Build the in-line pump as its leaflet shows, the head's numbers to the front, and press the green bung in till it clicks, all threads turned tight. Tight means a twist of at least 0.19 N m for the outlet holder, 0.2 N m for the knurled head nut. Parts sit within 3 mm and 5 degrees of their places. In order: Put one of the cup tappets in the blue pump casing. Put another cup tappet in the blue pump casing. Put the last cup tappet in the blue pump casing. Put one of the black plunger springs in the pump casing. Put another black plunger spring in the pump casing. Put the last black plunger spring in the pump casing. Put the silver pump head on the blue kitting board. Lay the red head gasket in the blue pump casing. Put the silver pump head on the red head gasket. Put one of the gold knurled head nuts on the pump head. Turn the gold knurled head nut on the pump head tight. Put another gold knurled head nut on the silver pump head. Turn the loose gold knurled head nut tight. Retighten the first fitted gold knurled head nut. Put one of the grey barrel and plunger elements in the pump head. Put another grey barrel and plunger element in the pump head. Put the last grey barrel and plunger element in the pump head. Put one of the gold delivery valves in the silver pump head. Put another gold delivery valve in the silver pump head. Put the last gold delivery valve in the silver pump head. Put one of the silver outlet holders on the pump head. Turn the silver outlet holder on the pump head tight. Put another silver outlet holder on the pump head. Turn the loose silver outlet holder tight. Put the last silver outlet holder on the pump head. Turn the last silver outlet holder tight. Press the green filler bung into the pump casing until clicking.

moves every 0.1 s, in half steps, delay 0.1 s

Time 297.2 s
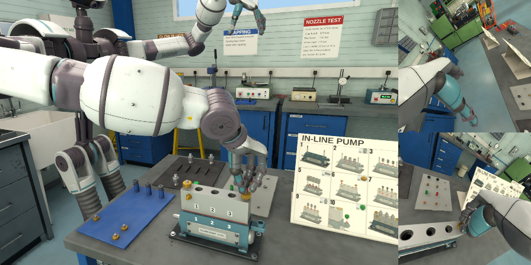C519 R528587394500600501582500558006t522545653i534571655m509570654e401503361 L554478548499600501401499511119t521514652i530370654m506370654e491486640

hold
Rm500501501
R498508499499500502500
hold
R499510497
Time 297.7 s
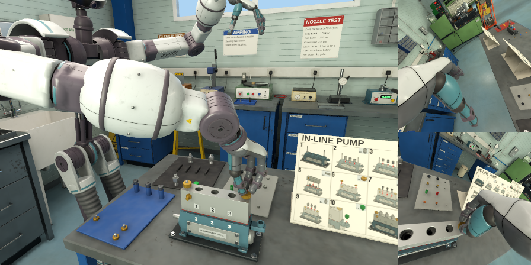C519 R528587394500600500581500558006t522544653i534571655m509571654e401503361 L553478548499600501401499511119t521514652i530370654m506370654e491486640

R496516496
R492522494m500502502
R493524492
R493528492t499501500
R493534492
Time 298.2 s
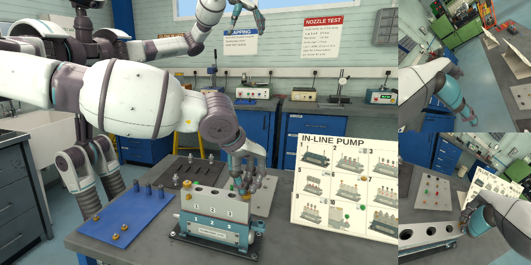C519 R528588394501600500581499558006t522545653i534571655m509571653e400503361 L553478549499600500401499511119t521514652i530370654m506370654e491486640

R493538492500506504500m500502503
R492538494500520504500
R492538494500532504500e491478496
R490538493500538504500m501502504
R490538493500540504500t502501500
